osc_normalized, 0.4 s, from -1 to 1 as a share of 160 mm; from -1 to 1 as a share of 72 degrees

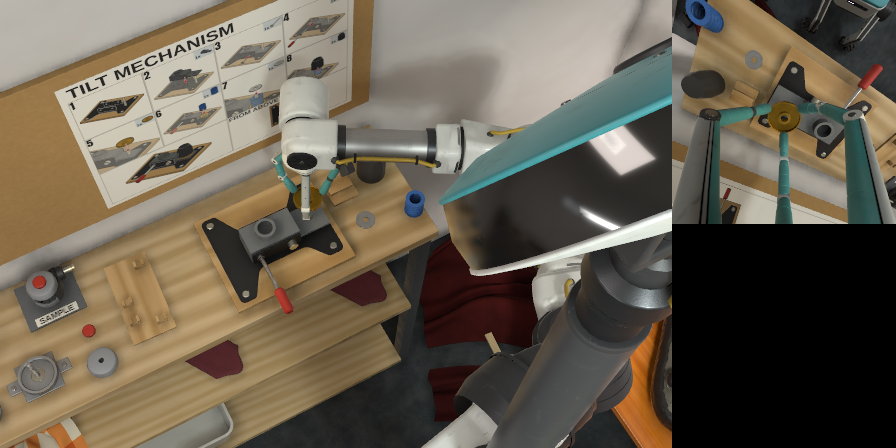R 603 -217 110, 0 0 -100, 17 98 0, 48, tips 0 -29 199, 25 16 199, -28 16 199. Base. Camera -82 255 1610, 36 -28 -89, -62 -79 0

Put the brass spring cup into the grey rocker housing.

[-0.011, -0.003, -0.062, 0.000, 0.000, 0.000, 0.62, 0.000, -0.007, 0.000, 0.008, -0.007, 0.006, 0.000, 0.000, 0.000, 0.000, 0.000, 0.000]
